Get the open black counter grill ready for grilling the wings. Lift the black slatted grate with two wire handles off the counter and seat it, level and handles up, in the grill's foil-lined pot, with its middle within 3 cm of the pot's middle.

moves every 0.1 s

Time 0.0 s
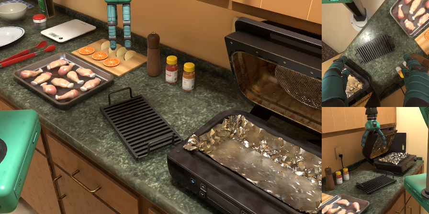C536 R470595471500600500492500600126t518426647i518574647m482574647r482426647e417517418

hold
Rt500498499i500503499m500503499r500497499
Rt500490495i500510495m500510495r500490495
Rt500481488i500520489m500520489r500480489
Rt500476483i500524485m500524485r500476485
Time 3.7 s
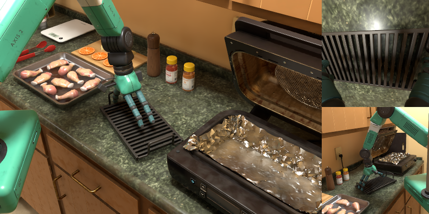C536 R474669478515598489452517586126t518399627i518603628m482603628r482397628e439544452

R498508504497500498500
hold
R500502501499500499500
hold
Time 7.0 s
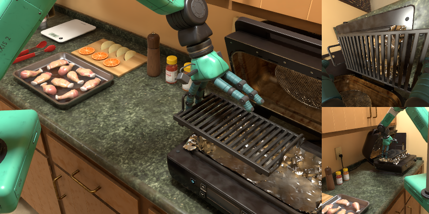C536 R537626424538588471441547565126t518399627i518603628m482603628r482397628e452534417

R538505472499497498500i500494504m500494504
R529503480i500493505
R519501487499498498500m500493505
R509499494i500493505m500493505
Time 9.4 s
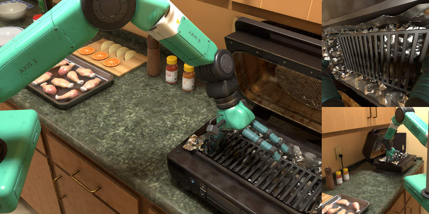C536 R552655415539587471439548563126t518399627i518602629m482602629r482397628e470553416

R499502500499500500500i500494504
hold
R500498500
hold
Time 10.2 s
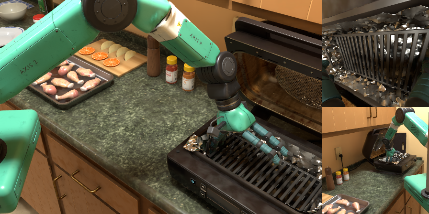C536 R552656416536590475437543564126t518399627i518602629m482601630r482397628e471554416

R501507501507498508500
R501507500508499509500m500497502
R501504500509499509500i500497502m500499501
R502498499508499507500m500501499
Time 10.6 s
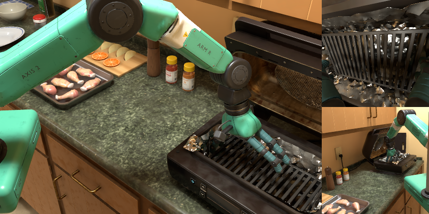C536 R552658416525596486432528567126t518399627i518598632m482597632r482397628e474557412

R502492498505499505500i500500499m500503498
R504483495502500502500i500504497m500504497
R506474493499500499500m500505496
R504461491496501496500i500504497m500504497
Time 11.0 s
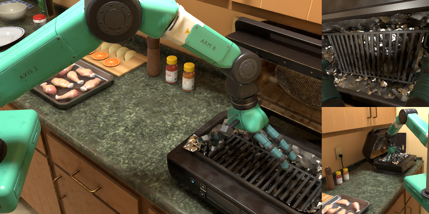C536 R554650414524596487431526567126t518399627i518601630m482600630r482397628e474556409

R500450490494501494500
R489447489495501495500
R479450488497500497500
R474452487
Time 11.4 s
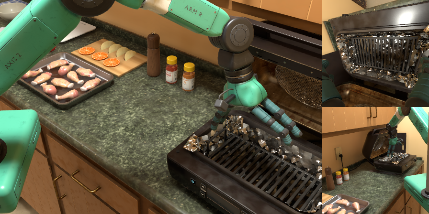C536 R551632410530594482433534566126t518399627i518601630m482603628r482397628e464543408

R473454487
R475457489
R478463490
R484473492499500500500
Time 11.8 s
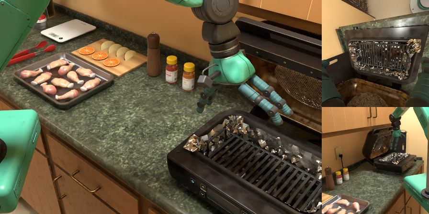C536 R540615405530594482433534566126t518399627i518601630m482603628r482397628e451531404

R490482495
R495491498
hold
R500500500
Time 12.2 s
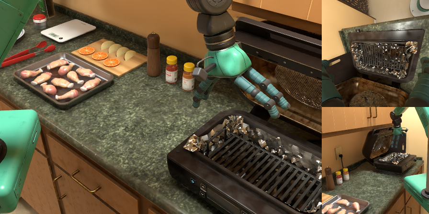C536 R538610404530593481433535566126t518399627i518601630m482603628r482397628e448528403

R500500500
hold
hold
hold
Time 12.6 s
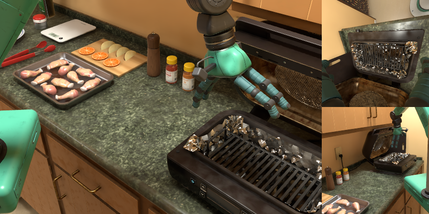C536 R537610404530593481433535566126t518399627i518601630m482603628r482397628e448528403

hold
hold
hold
hold
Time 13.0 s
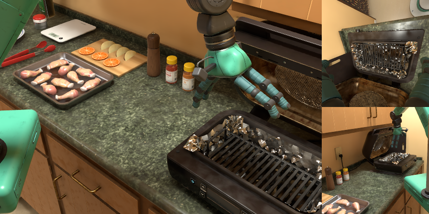C536 R537610404530593481433535566126t518399627i518601630m482603628r482397628e448528403

done
